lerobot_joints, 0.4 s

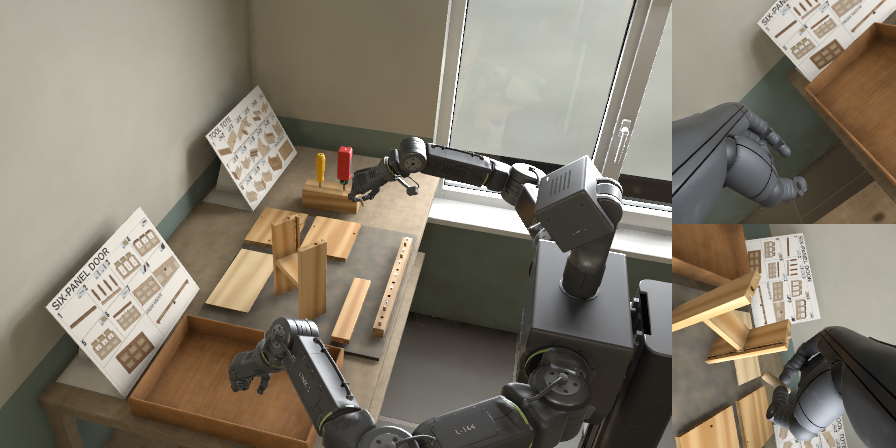R joints 56 76 -43 97 74 -57 -23, 571 -441 1142, 30 -32 -90, 83 55 8, 0, tips 15 30 90, 16 46 91, 6 38 54, -9 36 48, -18 35 44. L joints 91 46 -88 95 62 -69 53, 617 201 1103, -1 1 -100, -100 0 1, 14, tips 13 -21 104, 13 -58 106, 5 -36 63, -9 -34 56, -18 -33 50. Torso joints 805. Base. Camera 222 1004 2134, 22 -78 -58, -96 -29 2
{"right_j1.pos": 56.3, "right_j2.pos": 75.6, "right_j3.pos": -43.1, "right_j4.pos": 96.7, "right_j5.pos": 73.8, "right_j6.pos": -57.4, "right_j7.pos": -22.8, "right_grip.pos": 0, "right_thumb_x.pos": 14.8, "right_thumb_y.pos": 30.1, "right_thumb_z.pos": 89.8, "right_index_x.pos": 16.0, "right_index_y.pos": 45.9, "right_index_z.pos": 91.0, "right_middle_x.pos": 5.6, "right_middle_y.pos": 37.6, "right_middle_z.pos": 53.8, "right_ring_x.pos": -8.8, "right_ring_y.pos": 35.6, "right_ring_z.pos": 48.4, "right_little_x.pos": -18.2, "right_little_y.pos": 34.8, "right_little_z.pos": 43.6, "left_j1.pos": 90.6, "left_j2.pos": 46.3, "left_j3.pos": -87.9, "left_j4.pos": 94.7, "left_j5.pos": 61.7, "left_j6.pos": -68.9, "left_j7.pos": 53.2, "left_grip.pos": 17, "left_thumb_x.pos": 12.9, "left_thumb_y.pos": -20.5, "left_thumb_z.pos": 104.2, "left_index_x.pos": 12.6, "left_index_y.pos": -57.9, "left_index_z.pos": 105.8, "left_middle_x.pos": 5.0, "left_middle_y.pos": -36.3, "left_middle_z.pos": 62.6, "left_ring_x.pos": -8.6, "left_ring_y.pos": -33.6, "left_ring_z.pos": 55.7, "left_little_x.pos": -18.3, "left_little_y.pos": -32.8, "left_little_z.pos": 49.6, "t1.pos": 804.8, "forward.pos": 0.0, "left.pos": 0.0, "turn_left.pos": 0.0}

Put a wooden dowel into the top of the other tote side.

{"right_j1.pos": 52.6, "right_j2.pos": 73.3, "right_j3.pos": -45.5, "right_j4.pos": 106.9, "right_j5.pos": 49.4, "right_j6.pos": -48.8, "right_j7.pos": -15.3, "right_grip.pos": 0, "right_thumb_x.pos": 15.4, "right_thumb_y.pos": 33.0, "right_thumb_z.pos": 88.4, "right_index_x.pos": 16.2, "right_index_y.pos": 42.8, "right_index_z.pos": 89.3, "right_middle_x.pos": 5.6, "right_middle_y.pos": 37.6, "right_middle_z.pos": 53.7, "right_ring_x.pos": -8.5, "right_ring_y.pos": 35.3, "right_ring_z.pos": 48.3, "right_little_x.pos": -17.9, "right_little_y.pos": 34.8, "right_little_z.pos": 43.5, "left_j1.pos": 90.6, "left_j2.pos": 46.3, "left_j3.pos": -87.9, "left_j4.pos": 94.7, "left_j5.pos": 61.7, "left_j6.pos": -68.9, "left_j7.pos": 53.2, "left_grip.pos": 17, "left_thumb_x.pos": 13.0, "left_thumb_y.pos": -20.6, "left_thumb_z.pos": 104.2, "left_index_x.pos": 12.5, "left_index_y.pos": -57.8, "left_index_z.pos": 105.7, "left_middle_x.pos": 4.9, "left_middle_y.pos": -36.3, "left_middle_z.pos": 62.7, "left_ring_x.pos": -8.7, "left_ring_y.pos": -33.7, "left_ring_z.pos": 55.0, "left_little_x.pos": -18.1, "left_little_y.pos": -32.8, "left_little_z.pos": 49.6, "t1.pos": 804.8, "forward.pos": 0.0, "left.pos": 0.2, "turn_left.pos": 0.0}
